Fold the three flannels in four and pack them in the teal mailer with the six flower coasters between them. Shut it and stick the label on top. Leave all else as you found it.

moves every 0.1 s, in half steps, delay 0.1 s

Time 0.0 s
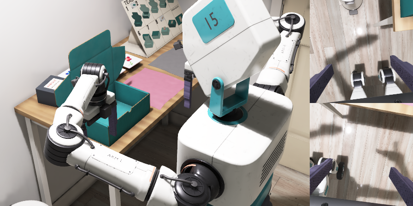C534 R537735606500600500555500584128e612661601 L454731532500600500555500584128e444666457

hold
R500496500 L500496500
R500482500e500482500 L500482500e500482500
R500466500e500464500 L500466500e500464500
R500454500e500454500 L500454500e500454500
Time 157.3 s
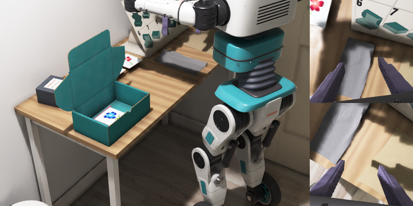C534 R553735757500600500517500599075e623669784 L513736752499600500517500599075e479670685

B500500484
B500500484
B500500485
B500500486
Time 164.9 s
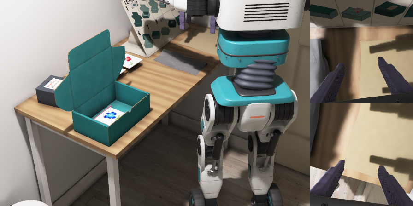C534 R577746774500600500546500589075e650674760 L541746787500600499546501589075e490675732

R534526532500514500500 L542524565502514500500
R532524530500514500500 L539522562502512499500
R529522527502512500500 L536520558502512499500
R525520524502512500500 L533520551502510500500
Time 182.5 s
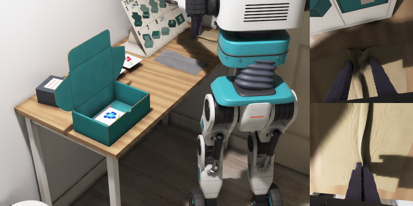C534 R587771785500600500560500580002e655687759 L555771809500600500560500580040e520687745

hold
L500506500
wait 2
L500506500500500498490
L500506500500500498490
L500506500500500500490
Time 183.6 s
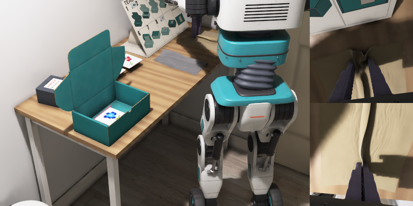C534 R587771785500600500560500580002e655687759 L555771809500600500560500580029e520687745

hold
L500506500500500498490
L500506500500500498490
L500506500500500500497
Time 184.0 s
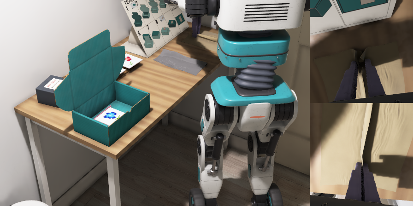C534 R587771785500600500560500580002e655687759 L555771809501600500560499580018e520687744

hold
L500506500500500500492
L500506500500500500492
hold
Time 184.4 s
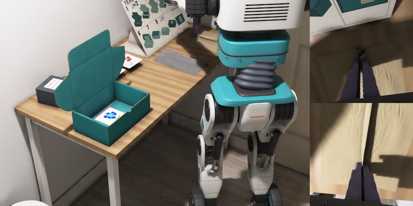C534 R587771785500600500560500580002e655687759 L555771809500600501560499580007e519687745

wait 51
L498506501498500500505
L498504501498500500495
hold
hold
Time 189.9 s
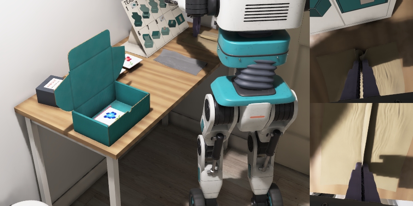C534 R587771785500600500560500580002e655687759 L555771809500600500560500580006e520687745

hold
hold
hold
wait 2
R504498499 L498494501
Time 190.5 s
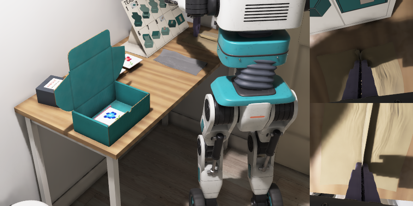C534 R587771785500600500560500580002e655687759 L555771809501600500560500580003e520687745

R504488499 L498482500
R502472499 L496470501
R500462498 L498462501
R502458500 L498458500501498502500
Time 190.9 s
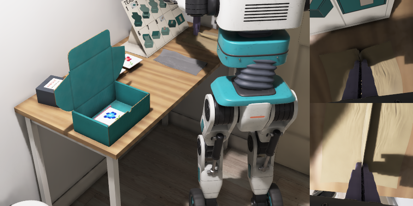C534 R588767785500600500560500580002e657684759 L555767809501600500560500580003e518685745

R502454500 L498454501
R500450500 L496450499
R502452500500498500500 L496450499500498500500
R502452500500496500500 L498450500500496500500
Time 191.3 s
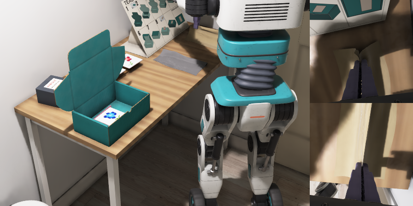C534 R588757785500600500560500580002e658678760 L555756809500600501559500581003e515680745

R503454503498496500500 L498452500
R502458500498496500500 L496456499500496500500
R502460500 L496460499
R502468500500498500500 L498468500
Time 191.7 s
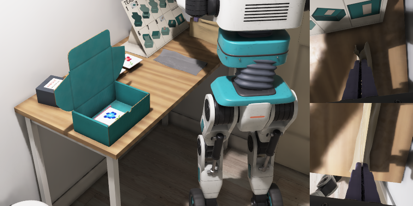C534 R588747785500600500557500582002e659673761 L554746808500600501557499582003e513675745

R502476500 L498474500500498502500
R502486500 L498486500
L500496502
L500500502500500500500
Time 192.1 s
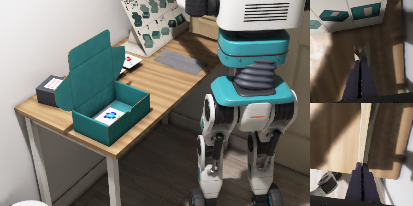C534 R588742785500600500557500582002e660672761 L554742808500600500556500583003e513673745

R500502500
hold
hold
hold
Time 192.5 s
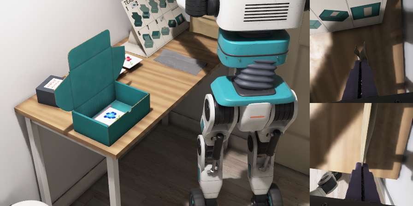C534 R588742785500600500557500582002e660672761 L554742808500600500556500583003e513673745

hold
hold
hold
hold
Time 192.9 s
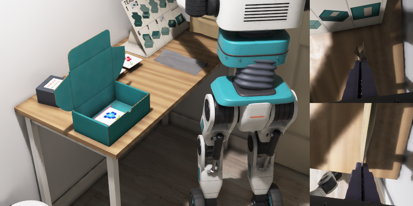C534 R588742785500600500557500582002e660672761 L554742808500600500556500583003e513673745

hold
hold
R498508500500498498500 L496508499
R496514499500496498500 L494516499500498500500
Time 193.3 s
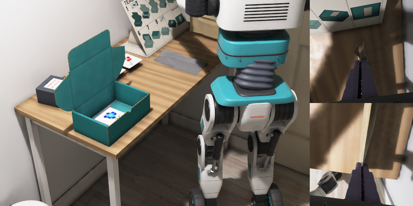C534 R588742785500600500557500582002e659672761 L554742808500600500556500583003e513673745

R495520497 L493520496
R493522494500496500500 L491522494500498500500
R491522488 L488522489500498500500
R488520483 L488520483
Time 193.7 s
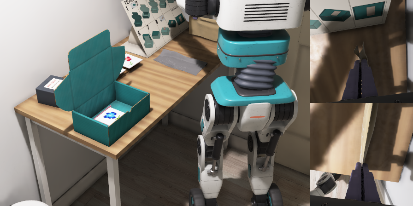C534 R587746785500600500555500584002e658674761 L553746807500600500555500583003e512675744

R485522478 L487520478
R485524476 L485522478
R485524476 L485526478
R487526476 L483528476
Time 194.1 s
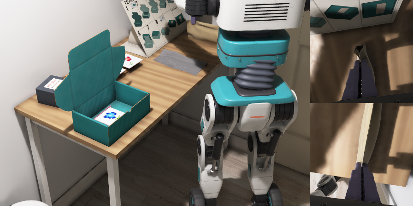C534 R584751780500600500554500584002e656676761 L550750803500600500555500584003e507677742

R485528476 L483528476
R485528476 L483528476
R485528476 L483528476
R485528476 L483528476
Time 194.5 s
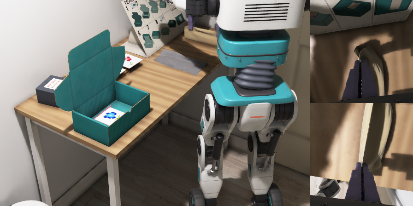C534 R581757775500600500554500584002e653679760 L547756798500600500555500584003e501680738

R485528474 L485526478
R485526476 L485526478
R485524476 L483526478
R485522476 L483522476
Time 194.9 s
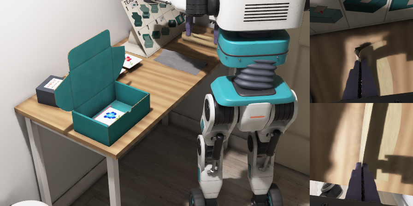C534 R577763770500600500554500584002e650683759 L543762792500600500555500584003e496683735

R485516476 L483518476
R487512476 L485514478
R487512478 L484512480
R488512479 L486510480
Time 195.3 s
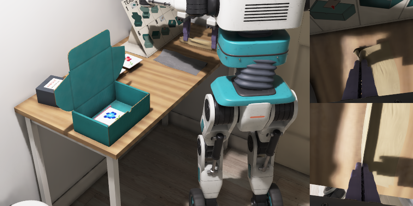C534 R574767764500600500554500584002e647685758 L540767787500600500555500584003e491685730

R490510483 L487508485
R493506486 L491506488
R496504493
L499502498
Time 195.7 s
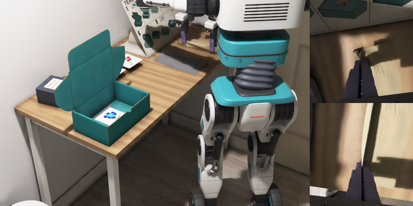C534 R571769761500600500554500584002e645686757 L537769783500600500555500584003e489685728

hold
hold
R500498498498500500511 L498500500500500500511
R499498496498502500533 L497500497500500500532
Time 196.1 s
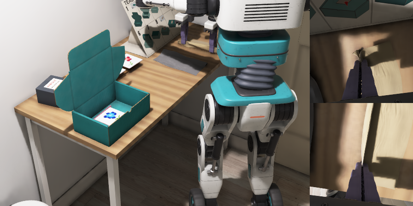C534 R571769761500600500554500584002e645686757 L537769783500600500555500584003e488685728

R497498493 L495500495
R496496491500500500540 L496500493500500500540
R494490492500500500538 L498492491500500500528
R495480495500500500524 L497480493500500500518
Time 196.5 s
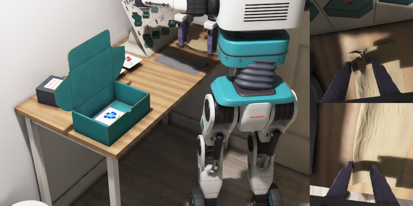C534 R571768759500600499555500584050e644686757 L536769782500600500555500584055e488685727

R497464497 L499464498
R500452500500500500507 L499454498500500500507
R500452500 L500450500
R500456500500500500504 L500456500498500500504
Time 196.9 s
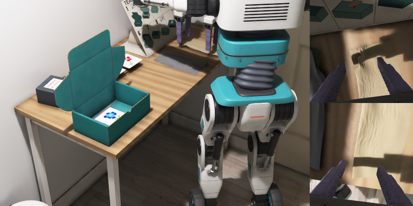C534 R570760759500600500555500584071e644683758 L536760781500600501555499584071e486682726

R500464500 L500464500
R500472500 L500472500
R500484500 L500484500
hold
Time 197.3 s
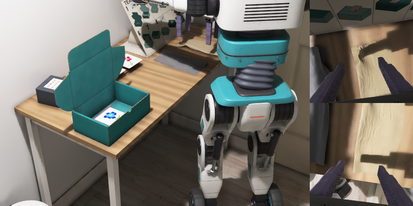C534 R570753759500600500555500584075e645679759 L536753781501600500555500584075e485679726

L500500500
hold
R500500500500502500500
R500500502500506500500 L495496495500502502500
R501500506500512500500 L491492488500504502497
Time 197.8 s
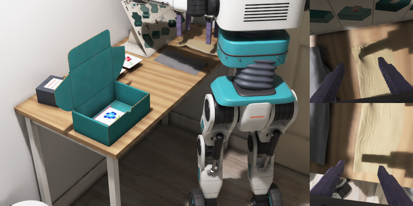C534 R570752759500600499556500583075e645678759 L536753781500600500555500584075e485678726

R502500509500516500500 L487488485500506500500
R502502509500518500503 L484486482500508500500
R502502511502520500500 L482484479500508500500
R504500511502524500504 L481484477500508500500
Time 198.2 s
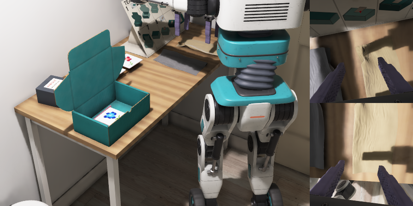C534 R570753760500600499564500577075e645678759 L533750778500600500558500581072e482677723

R505500513500526500500 L479482475500510500500
R505500515500528500505 L477480474500510500496
R503500515500528500500 L475478474500510500500
R503500515500530500500 L474478471500510500500
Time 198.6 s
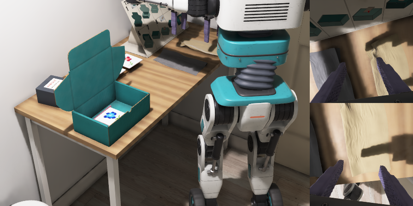C534 R571753763500600500578500563080e646678759 L529746773500600500564500577068e477675718

R499502512500532500500 L472478469498512500500
R493502513500532500500 L473476467498512501496
R489502512500532500500 L473474467500512502500
R489502512502534500500 L471476467500512500500
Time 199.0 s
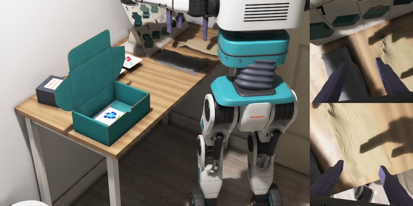C534 R571753767500600500592500540080e645679759 L522740765499600500571500570064e471672708

R491502512502534500500 L473480467500516500500
R491502512500536500500 L479482468498518500500
R491502512500536500500 L481482469498518500500
R489502514500534500500 L480484471500518500500
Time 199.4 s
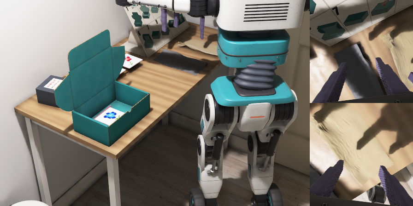C534 R569753769500600500599500517080e643679758 L517736759500600500578500562064e468671702

R489502514500534500500 L481484469500520500500
R489504512500534500500 L481484469498520501500
R487508511502534500500 L480484471498518501500
R485512513502532500500 L480486471500518500500
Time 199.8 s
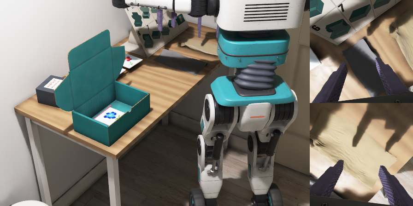C534 R566754772500600500599500487080e639680757 L512732751499600500587501549064e465669692

R483516512500532500500 L482486471500518500500
R481518512500530502500 L484486474500516500500
R483518512500528502500 L483486476500516500500
R485516513500528500500 L485488474498516500500
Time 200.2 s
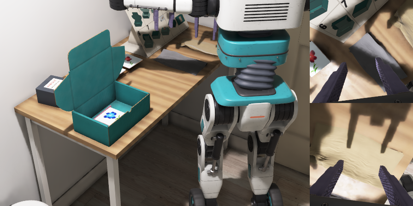C534 R563757774500600500594500467080e635682756 L509730746499600501592500538064e463668686

R485516511502526500500 L485488476498514500500
R486516509502524500500 L485490478500512500500
R490524506500516500500 L488490481500512502500
R493532504500508500500 L490492483500510502500
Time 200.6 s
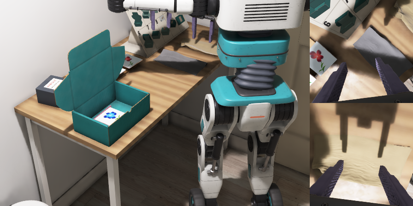C534 R559761777500600500586500448080e630684753 L506727740500600501596500528064e462667679

R497538503502504500500 L491492486500508500500
R500534500 L493494488498508500500
R500522500 L496496493
hold
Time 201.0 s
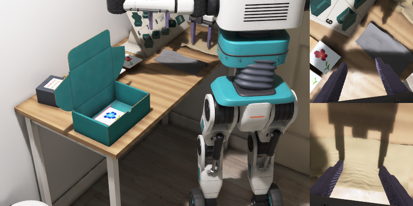C534 R559769777500600500583500445080e628688751 L503725737499600500598501520064e462667675

hold
hold
R500500500
R500504500
R500506500
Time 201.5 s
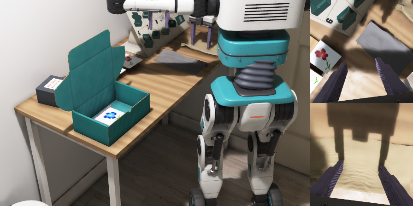C534 R558769777500600501584500445080e628688751 L503725737499600500598501520064e462667675

R500506500
R500506500
R500506500
R500508500
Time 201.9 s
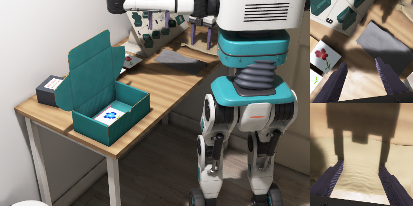C534 R558771777500600501583500445080e627688751 L503725737499600500598501520064e462667675

R500508500
R500508498500500500490
R500510500
hold
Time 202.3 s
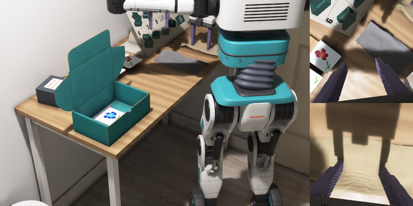C534 R558771777500600501584500445079e627689751 L503725737499600500598501520064e462667675

R500508500500500500497
hold
hold
R502508499500500500490
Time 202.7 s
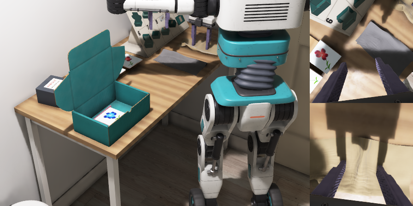C534 R558771777500600500584500445069e627689751 L503725737499600500598501520064e462667675

hold
R502508500500500500497
hold
R502508500500500500490
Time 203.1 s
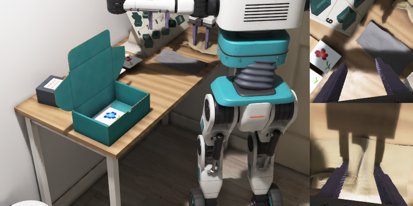C534 R558771777500600500584500445057e627689751 L503725737499600500598501520064e462667675

hold
hold
hold
R500508500500502500490
hold
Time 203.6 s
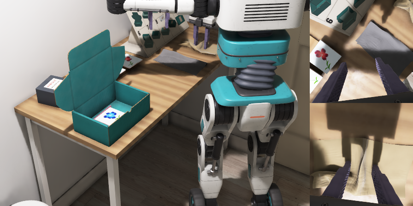C534 R558771777500600500584500445039e627689751 L503725737499600500598501520064e462667675

R500508500500500500497
hold
R502508500500500500490
hold
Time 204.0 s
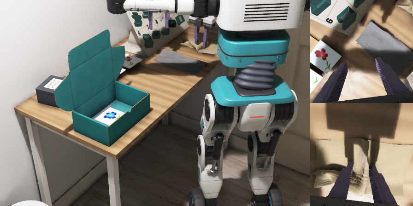C534 R558771777500600500583500445028e627689751 L503725737499600500598501520064e462667675

R502508500500500500497
hold
R502508500500500500490
hold
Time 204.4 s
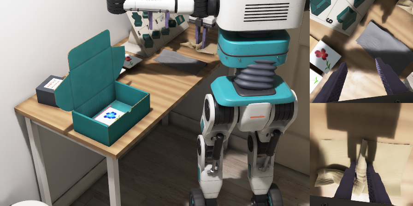C534 R558771777500600500584500445016e627689751 L503725737499600500598501520064e462667675

hold
hold
R500508500500500500492
R500508500500500500492
R502508499
